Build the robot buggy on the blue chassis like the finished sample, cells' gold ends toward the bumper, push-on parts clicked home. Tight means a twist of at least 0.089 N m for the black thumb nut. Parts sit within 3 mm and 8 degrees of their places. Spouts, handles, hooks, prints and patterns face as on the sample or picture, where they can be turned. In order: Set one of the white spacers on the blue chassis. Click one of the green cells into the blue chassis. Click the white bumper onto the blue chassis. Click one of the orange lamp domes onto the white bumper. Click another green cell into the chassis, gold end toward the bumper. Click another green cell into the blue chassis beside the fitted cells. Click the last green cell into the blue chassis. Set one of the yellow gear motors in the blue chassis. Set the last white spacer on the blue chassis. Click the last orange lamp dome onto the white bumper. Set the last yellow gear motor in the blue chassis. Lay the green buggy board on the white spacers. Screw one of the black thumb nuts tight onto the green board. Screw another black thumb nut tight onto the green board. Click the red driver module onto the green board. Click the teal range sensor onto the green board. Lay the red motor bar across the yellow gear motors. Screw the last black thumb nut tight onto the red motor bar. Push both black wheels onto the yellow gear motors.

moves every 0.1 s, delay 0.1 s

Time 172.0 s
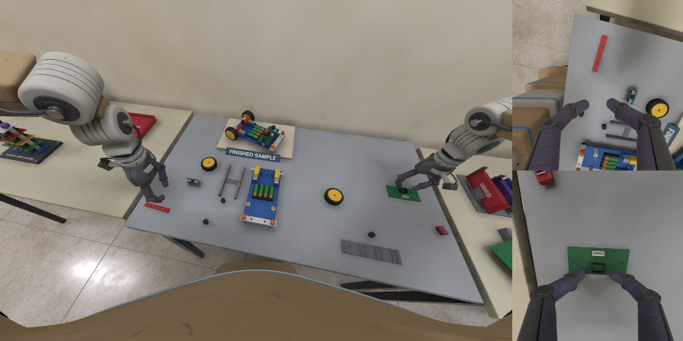C555 R637632328500600500402500518036t500473646i500526646e625536281 L434605309500600500491500600026t500522646i500479647e391513287 E500554

R499506499
hold
hold
Ri500501501
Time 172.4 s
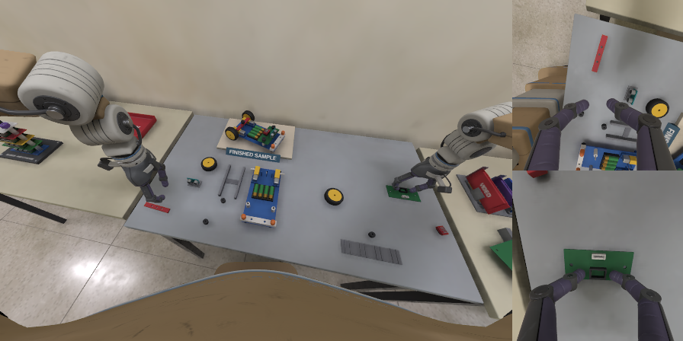C555 R637635328500600500402501518036t500473646i500526646e625537282 L434606309500600500491500600026t500522646i500479647e391513287 E500554

Rt500505500i500496501
hold
Rt500505500i500496500
Rt500505500i500495500
Rt500499500i500495500
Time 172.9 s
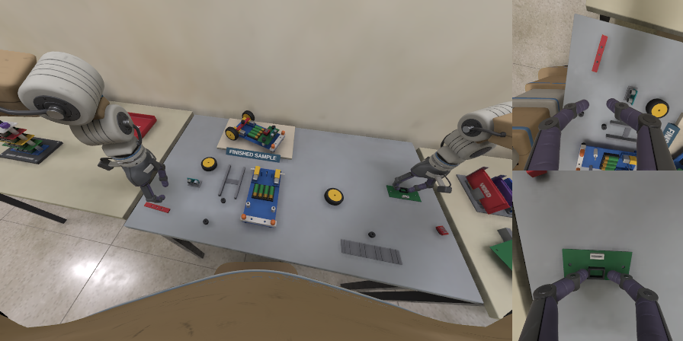C555 R637635328500600500402500517028t500478646i500522646e625537282 L434606309500600500491500600026t500522646i500479647e391513287 E500554

Rt500499500
R499499498i500495500
Ri500495500
Rt500501500i500499500
